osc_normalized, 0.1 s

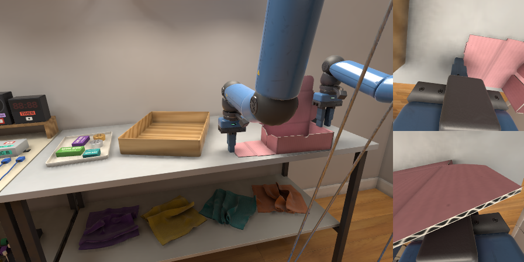R 475 -174 822, 0 1 -100, 0 -100 -1, 24. L 470 210 752, 1 0 -100, 0 -100 0, 0. Base. Camera -321 458 1121, 93 -13 -34, -15 -99 -3

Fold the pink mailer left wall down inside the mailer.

[0.000, 0.000, 0.000, 0.000, 0.000, 0.000, 0.48, 0.001, -0.009, 0.009, 0.000, 0.000, 0.000, 1.00, 0.000, 0.000, 0.000]
